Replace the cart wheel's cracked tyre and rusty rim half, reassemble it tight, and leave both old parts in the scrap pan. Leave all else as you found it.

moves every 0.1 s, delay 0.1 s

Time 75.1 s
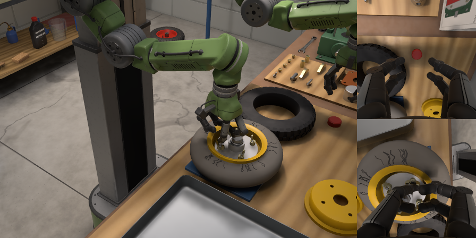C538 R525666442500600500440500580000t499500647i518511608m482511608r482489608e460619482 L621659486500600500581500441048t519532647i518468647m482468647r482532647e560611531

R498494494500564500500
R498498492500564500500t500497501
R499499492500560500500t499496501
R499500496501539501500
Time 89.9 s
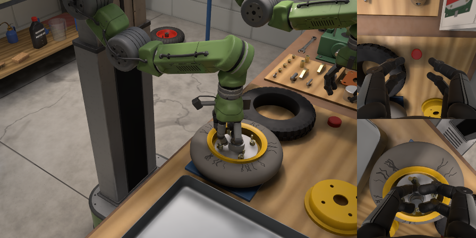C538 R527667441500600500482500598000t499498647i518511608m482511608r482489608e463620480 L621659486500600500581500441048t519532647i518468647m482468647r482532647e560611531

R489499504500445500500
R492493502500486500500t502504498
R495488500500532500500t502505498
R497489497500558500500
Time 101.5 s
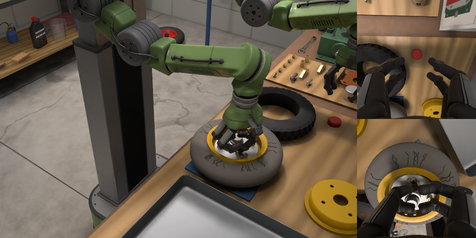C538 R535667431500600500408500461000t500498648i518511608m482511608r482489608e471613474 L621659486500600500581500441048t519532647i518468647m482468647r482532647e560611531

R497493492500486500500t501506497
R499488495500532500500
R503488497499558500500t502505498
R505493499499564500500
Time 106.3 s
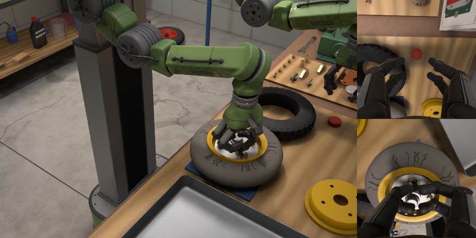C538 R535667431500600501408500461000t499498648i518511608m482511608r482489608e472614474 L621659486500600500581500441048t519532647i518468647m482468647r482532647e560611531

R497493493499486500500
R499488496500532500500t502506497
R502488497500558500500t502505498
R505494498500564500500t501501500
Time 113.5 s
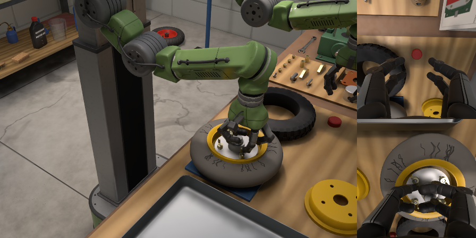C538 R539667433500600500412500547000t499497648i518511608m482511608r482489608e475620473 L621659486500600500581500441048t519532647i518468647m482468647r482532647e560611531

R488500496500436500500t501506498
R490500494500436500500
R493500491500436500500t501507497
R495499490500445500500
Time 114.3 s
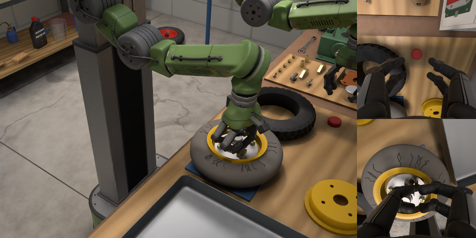C538 R534664429500600500409500459000t501504645i518511608m482511608r482489608e472615473 L621659486500600500580500441048t519532647i518468647m482468647r482532647e560611531

R507498500500564500500t499497502
R507499500500560500500t499496502
R504499500500539500500t499496501
hold
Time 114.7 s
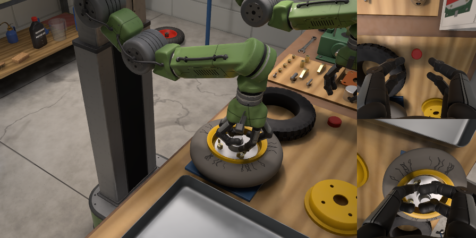C538 R538663429500600500409500541000t500502646i518511608m482511608r482489608e475617472 L621659485500600500580500441048t519532647i518468647m482468647r482532647e560611531

Rt500499500
hold
R499499500500504500500
R502499500500525500500
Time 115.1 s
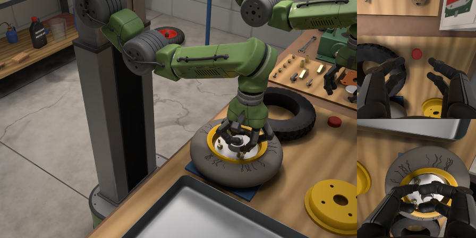C538 R538663429500600500412500547000t500500646i518511608m482511608r482489608e475618471 L621659486500600500580500441048t519532647i518468647m482468647r482532647e560611531

R505500499500548500500
R507500499500560500500
R507502499500563500500
R504507500500563500500
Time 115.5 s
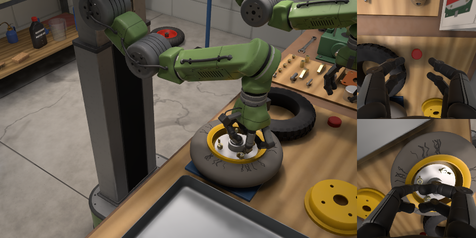C538 R540663428500600500459500591000t500500646i518511608m482511608r482489608e477620470 L621659486500600500581500441048t519532647i518468647m482468647r482532647e560611531

R501512501500556500500
R499509505500517500500
R499503509500474500500
R497499510500449500500
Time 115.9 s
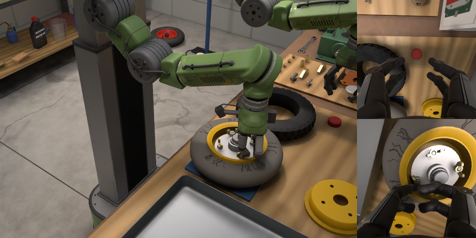C538 R541667429500600500505500600000t500500646i518511608m482511608r482489608e478623470 L621659485500600500580500441048t519532647i518468647m482468647r482532647e560611531

R496499509500444500500
R493500508500443500500
R491500507500443500500t501504499
R491499504500444499500
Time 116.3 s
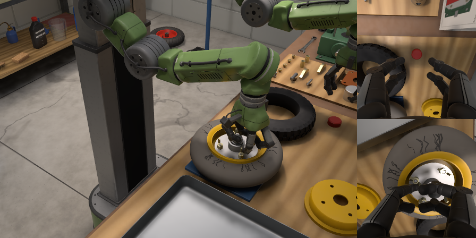C538 R539667432500600500434500575000t500499647i518511608m482511608r482489608e476622472 L621659486500600500581500441048t519532647i518468647m482468647r482532647e560611531

R491499501500444500500t500501500
R491500498500444500500
R492500497500447500500t500499500
R495499498500466500500
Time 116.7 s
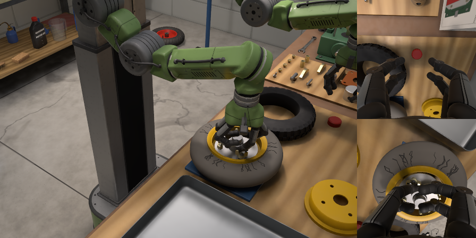C538 R536667432500600500400500505000t500501647i518511608m482511608r482489608e473619474 L621659486500600500581500441048t519532647i518468647m482468647r482532647e560611531

R497499500500486500500
hold
hold
R500499501500508500500 Lt500497500i500503500m500503500r500497500
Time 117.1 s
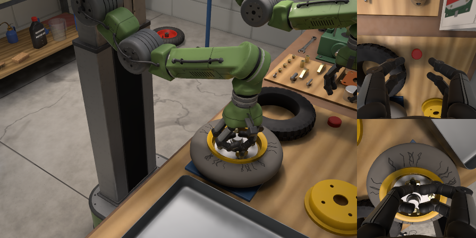C538 R535667432500600500401500484000t500500647i518511608m482511608r482489608e472618474 L621659486500600500581500441048t519532647i518468647m482468647r482532647e560611531

R501498502500514500500 Lt500492500i500508500m500508500r500491500
R500489501500512500500 Lt500488500i500512500m500512500r500487500
R497480498500508500500 Lt500488500i500512500m500512500r500487500
R486479487500517500500 Lr500492500
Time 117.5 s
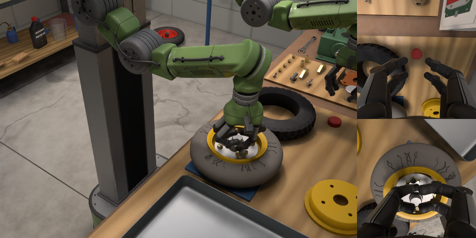C538 R535664432500600500400500498000t500500647i518511608m482511608r482489608e472618474 L621659485500600500581500441030t519523647i518476647m482476647r482523647e560611531

R474484476500531500500 L497499500t500494498i500509497m500509497r500490497
R464488466500544500500 L489498497500503500500t500498500i500502500m500502500r500497500
R460488461500551500500 L478498492500506500500t500497499i500504499m500504499r500495498
R457489458500554501500e493495487 L466497487500508500500t500490496i500514495m500514495r500486494e492507498
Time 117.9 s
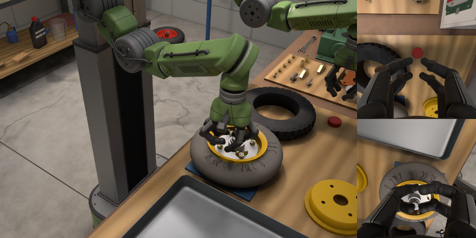C538 R525658421501600500410500544000t500500647i518511608m482511608r482489608e470617472 L618659485500600500579500439016t519516646i518484646m482484646r482515646e559612531

R456489458500554501500 L457497484500510500500t500501500i500499500m500499500r500500501
R456489458500553501500 L449496481500513500500t500494498i500509497m500509497r500491497
R457489458500553501500 L443497479500515500500t500505503i500494504m500494504r500508504
R458489458500553501500e495482481 L442496478500515500500r500506502e484508496
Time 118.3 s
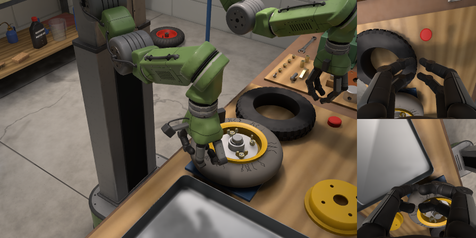C538 R507653404500600501466500594000t500500647i518511608m482511608r482489608e467615467 L600658478501600500568499427005t519511644i518490644m482490644r482508644e549618530

R458489460499552501500 L442497478501515501500i500494503m500494503
R462490465499547501500 L442496478500515501500
R468491469499541501500 L441497478500515501500m500499500
R476493477500531500500 L441496478500515501500
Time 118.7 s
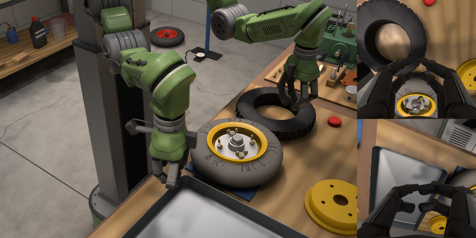C538 R491650388500600501534499594000t500500647i518511608m482511608r482489608e464610458 L577656468501600500551499414013t519515647i518485647m482485647r482515646e538622528

R482494484499522500500 L441496478500515501500
R490496493499512500500 L442496478500515500500
L444496479500515500500
L449497482500513501500
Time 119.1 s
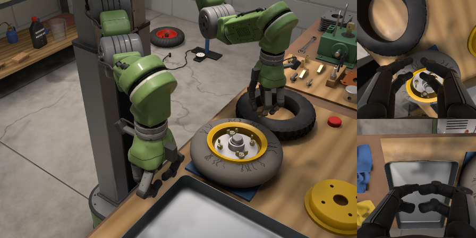C538 R484648382501600500559500581000t500500647i518511608m482511608r482489608e463610452 L552655459501600501532500405014t519515647i518485647m482485647r482515646e527621526

Re500490501 L457497484500511501500
L467497488499509501500
L476497492499506501500
L487498496500503501500
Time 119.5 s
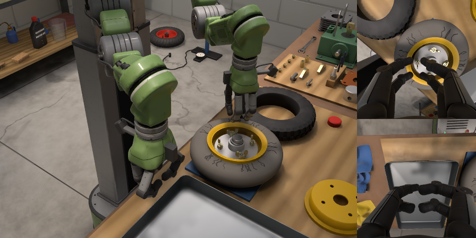C538 R484648382500600500559500581000t500500647i518511608m482511608r482489608e463609453 L536654452501600500517500402014t519515647i518485647m482485647r482515646e520619523

hold
R500499501
L500500502499500500500
hold
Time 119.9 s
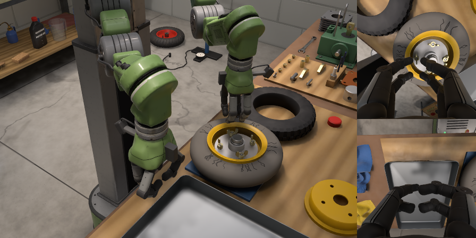C538 R484648382500600500559500581000t500500647i518511608m482511608r482489608e463609453 L534654452500600501516501401014t519515647i518485647m482485647r482515646e519619522

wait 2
L500499502
hold
R500499502
R501498503
hold
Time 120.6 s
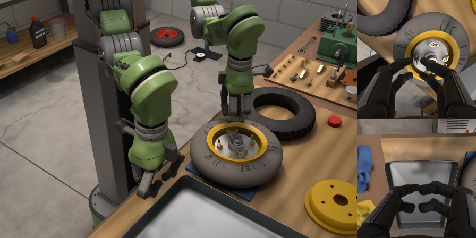C538 R484648382500600500559500581000t500500647i518511608m482511608r482489608e463609453 L534654452500600500516500401014t519515647i518485647m482485647r482515646e519619522

R500499502
hold
L499501501
L500509501500499500500
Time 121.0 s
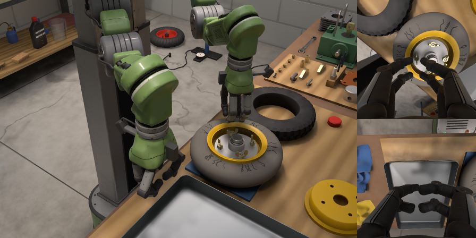C538 R485648382500600500559500581000t500500647i518511608m482511608r482489608e463609453 L534654452500600500516500401014t519515647i518485647m482485647r482515646e519619522

L500518501500498500500
L500522502500497500500
L500520502
L500516501
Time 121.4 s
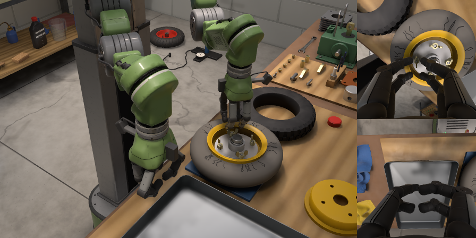C538 R485648382500600500559500581000t500500647i518511608m482511608r482489608e463609453 L534660452500600501518501402014t519515647i518485647m482485647r482515646e519622523

L500512501
L500507502
hold
L500500502
